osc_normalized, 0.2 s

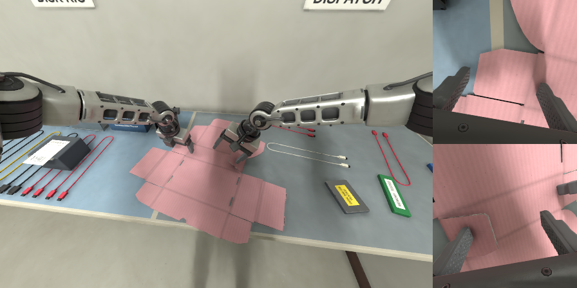R 498 -41 61, 17 41 -90, 32 84 44, 90. L 571 147 17, 25 -9 -96, -36 -93 -1, 89. Base. Head 0 45. Camera 119 0 483, 71 0 -70, 0 -100 0

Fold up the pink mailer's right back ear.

[-0.085, -0.225, 0.011, -0.310, 0.124, 0.000, -0.64, 0.000, 0.000, 0.000, 0.000, 0.000, 0.000, -0.64, 0.000, 0.000, 0.000, 0.000, 0.000]
